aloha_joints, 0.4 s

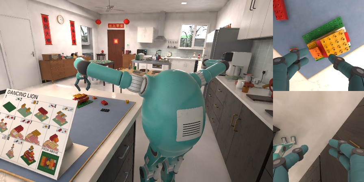R joints 78 105 -76 70 -72 88 -104, 362 -661 121, -1 -1 -100, -4 -100 1, 45, tips 0 -32 146, 12 30 146, -12 31 147. L joints 94 87 -84 69 -74 90 102, 485 530 130, 1 -2 -100, -18 98 -2, 43, tips 0 31 145, 12 -29 146, -12 -29 147. Torso joints 478. Base. Camera -742 542 502, 88 -36 -31, -36 -93 4
[1.642, 1.521, -1.469, 1.198, -1.293, 1.567, 1.781, 0.34, 0.000, 0.031, 0.145, 0.012, -0.029, 0.146, -0.012, -0.029, 0.147, 1.356, 1.830, -1.334, 1.216, -1.264, 1.534, -1.822, 0.36, 0.000, -0.032, 0.146, 0.012, 0.030, 0.146, -0.012, 0.031, 0.147, 0.478, 0.000, 0.000, 0.000]

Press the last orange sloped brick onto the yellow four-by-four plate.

[1.692, 1.463, -1.505, 1.185, -1.284, 1.571, 1.530, 0.35, 0.000, 0.031, 0.145, 0.012, -0.030, 0.146, -0.012, -0.030, 0.147, 1.358, 1.833, -1.333, 1.218, -1.263, 1.534, -1.822, 0.36, 0.000, -0.031, 0.146, 0.012, 0.030, 0.146, -0.012, 0.031, 0.147, 0.477, 0.000, 0.000, 0.000]
